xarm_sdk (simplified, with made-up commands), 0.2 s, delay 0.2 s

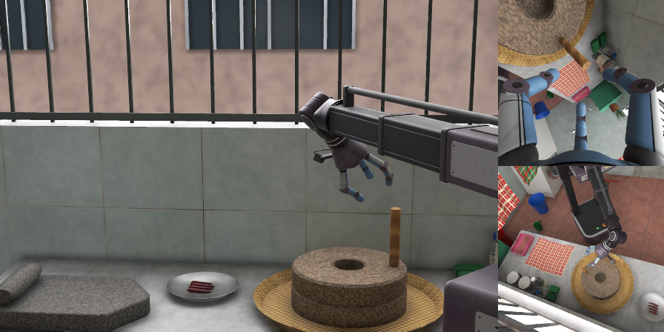R 805 -339 344, -13 -61 -78, -16 -76 63, 74, tips 0 -45 147, 39 22 146, -39 22 146. Camera -517 1076 834, 77 -60 -22, -62 -79 -1
arm.set_servo_cartesian([804.9, -338.8, 344.4, 141.1, 0.1, -11.7])
arm.set_gripper_position(441)
arm.move_thumb(0.0, -45.0, 146.6)
arm.move_index(38.8, 22.4, 146.4)
arm.move_middle(-38.9, 22.3, 146.4)

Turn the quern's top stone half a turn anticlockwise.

arm.set_servo_cartesian([804.8, -338.8, 296.2, 141.1, 0.1, -11.7])
arm.move_thumb(0.0, -45.3, 146.6)
arm.move_index(38.5, 22.3, 146.9)
arm.move_middle(-38.6, 22.3, 146.9)
